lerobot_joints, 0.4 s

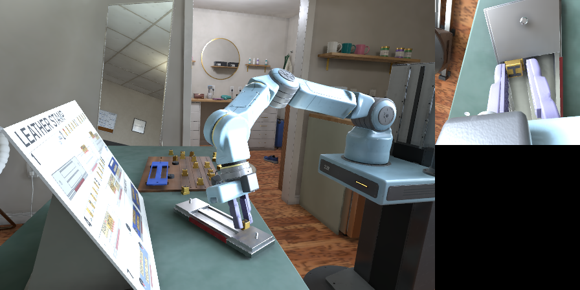R joints -1 76 56 60 -58 75 -99, 644 318 35, -18 31 -93, 86 50 -1, 21. Torso joints 525. Base. Camera 843 825 312, -24 -95 -21, -97 24 4
{"j1.pos": -1.1, "j2.pos": 76.2, "j3.pos": 55.6, "j4.pos": 59.9, "j5.pos": -58.0, "j6.pos": 74.9, "j7.pos": -99.0, "grip.pos": 29, "t1.pos": 524.6, "forward.pos": 0.0, "left.pos": 0.0, "turn_left.pos": 0.0}

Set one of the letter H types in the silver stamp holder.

{"j1.pos": -0.6, "j2.pos": 74.2, "j3.pos": 55.8, "j4.pos": 60.4, "j5.pos": -57.3, "j6.pos": 76.6, "j7.pos": -99.7, "grip.pos": 29, "t1.pos": 524.6, "forward.pos": 0.0, "left.pos": 0.0, "turn_left.pos": 0.0}
